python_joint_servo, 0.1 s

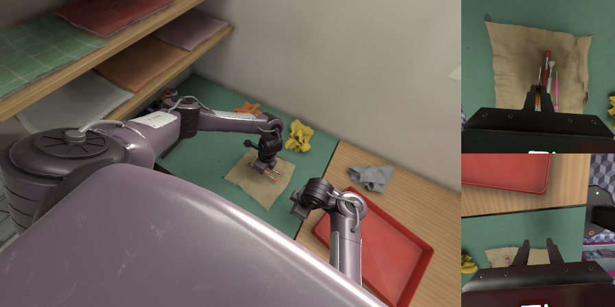R joints 3 0 -17 92 -76 -90 3, 397 -62 112, 9 0 -100, -100 0 -9, 34. L joints 52 24 -82 65 -67 -28 30, 482 130 58, 0 1 -100, 100 -5 0, 9. Torso joints 914. Base. Head 35 59. Camera 111 39 809, 41 29 -86, 57 -82 0
right.servo_j([0.055, 0.005, -0.298, 1.609, -1.321, -1.576, 0.047])
right.gripper.move(0.034)
left.servo_j([0.912, 0.416, -1.423, 1.140, -1.163, -0.481, 0.528])
left.gripper.move(0.009)
torso.move(0.914)
base.move(0.000, 0.000, 0.000)
head.move(0.608, 1.037)

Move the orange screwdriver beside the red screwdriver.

left.servo_j([0.871, 0.475, -1.426, 1.243, -1.151, -0.512, 0.566])
left.gripper.move(0.008)
